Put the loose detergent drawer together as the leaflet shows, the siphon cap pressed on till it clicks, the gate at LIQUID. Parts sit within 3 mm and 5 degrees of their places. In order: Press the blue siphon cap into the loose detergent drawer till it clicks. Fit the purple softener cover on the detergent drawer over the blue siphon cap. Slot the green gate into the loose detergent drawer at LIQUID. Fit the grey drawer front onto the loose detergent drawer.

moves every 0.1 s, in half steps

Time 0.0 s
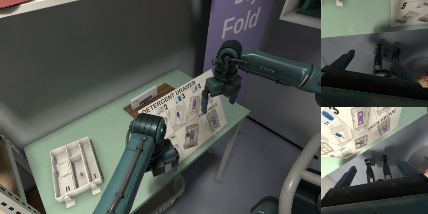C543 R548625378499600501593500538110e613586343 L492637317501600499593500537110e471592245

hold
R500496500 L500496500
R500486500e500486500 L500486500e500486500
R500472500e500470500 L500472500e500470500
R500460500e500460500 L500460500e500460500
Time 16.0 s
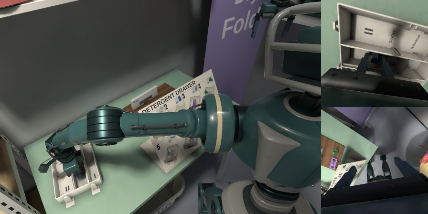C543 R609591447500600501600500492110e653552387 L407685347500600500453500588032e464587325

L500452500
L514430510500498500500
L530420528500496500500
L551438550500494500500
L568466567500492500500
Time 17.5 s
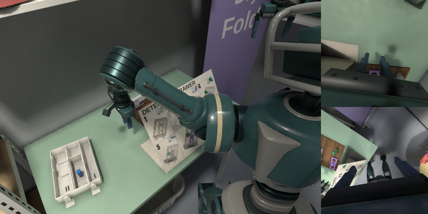C543 R609591447500600501600500492110e653552386 L458667399500600500439500579032e476561346

L577498579502492500500e501502552
L579498578500492500500e495512550
L579498580500492498500e493516552
L577498579502494499500
L577502579502494500500
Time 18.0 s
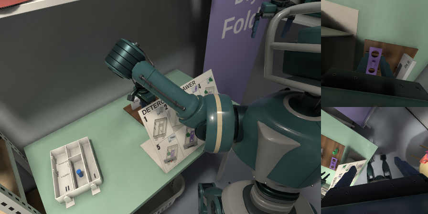C543 R609591446500600501600500492110e653552387 L479667420500600500434500575032e475563361

L573506577502492500500
L557516558
L536526536
L516520517500498498500
L502508507
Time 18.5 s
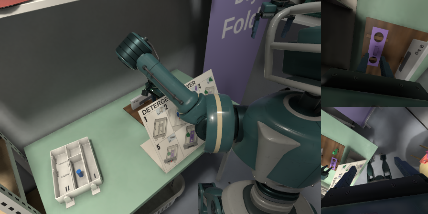C543 R609591447500600501600500492110e653552387 L490672431500600500431501573032e479566377

hold
hold
L498520500502500500500
L496542501e504512526
L494552500e504518532
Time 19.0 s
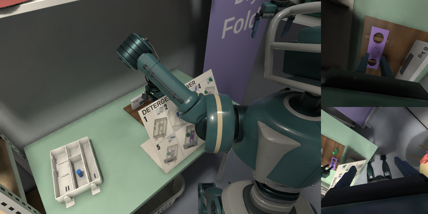C543 R609591446500600501600500492110e653552387 L489678431500600500431500573032e479567379

L496548501500500502500e503520530
L498540500
L500532500
L500520500
hold
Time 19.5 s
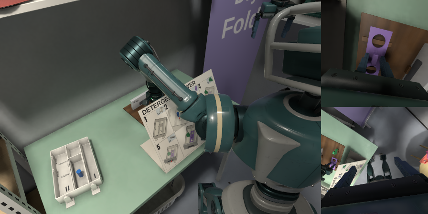C543 R609591447500600501600500492110e653552387 L489686431500600500431500573032e479572385

hold
L500500500500500500468
L500500500
hold
hold
hold
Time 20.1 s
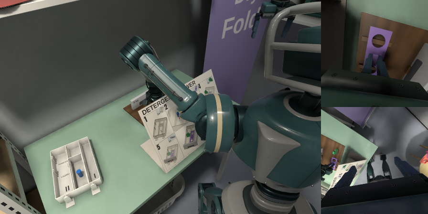C543 R609591447500600501600500492110e653552387 L489686431500600500431500573013e479572385

hold
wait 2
L500474500
L499448498502502500500
L492428492502514500500
L480424482500528500500
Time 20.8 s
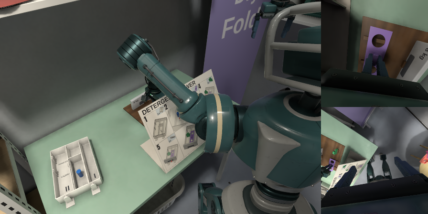C543 R610591447500600501600500492110e653552387 L488677431499600501434499576013e478568378

L460440471499534498500
L441462458500536500500e470500422
L430484449500538500500e473504427
L429496445500538500500
L427502446500536500500
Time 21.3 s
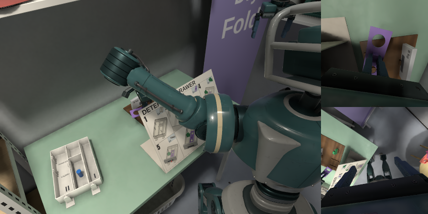C543 R609591446500600501600500492110e653552387 L473667419501600503463498593013e471568357

L427502446500536502500
L427500446500538502500
L427500446502538500500
L427502446502538500500
L427502446500538500500
